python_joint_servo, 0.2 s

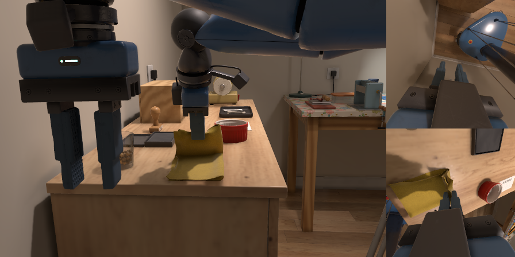R joints -34 15 79 -24 -88 -15, 518 -24 68, 30 -28 -91, 68 -60 41, 8. L joints 25 -21 130 0 -109 -67, 275 306 124, -1 0 -100, -68 -74 0, 27. Torso joints 815. Camera -34 423 236, 77 -60 -22, -62 -78 -3
right.servo_j([-0.599, 0.262, 1.374, -0.411, -1.536, -0.254])
right.gripper.move(0.008)
left.servo_j([0.430, -0.369, 2.276, -0.005, -1.911, -1.173])
left.gripper.move(0.027)
torso.move(0.815)

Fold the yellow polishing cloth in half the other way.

right.servo_j([-0.734, 0.239, 1.339, -0.561, -1.522, -0.091])
right.gripper.move(0.005)
